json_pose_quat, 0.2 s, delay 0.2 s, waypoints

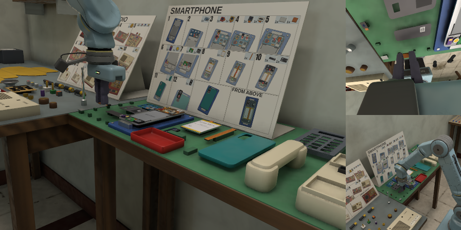R 503 30 49, 0 0 -100, 0 -100 0, 11. Camera 104 -597 222, 70 66 -28, 69 -72 4
{"arm": {"position": [0.503, 0.030, 0.049], "rotation": [0.002, -1.000, -0.001, 0.000], "gripper": 0.011}}

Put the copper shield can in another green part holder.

{"arm": {"position": [0.482, 0.053, 0.028], "rotation": [0.002, -1.000, -0.006, 0.002], "gripper": 0.008}}
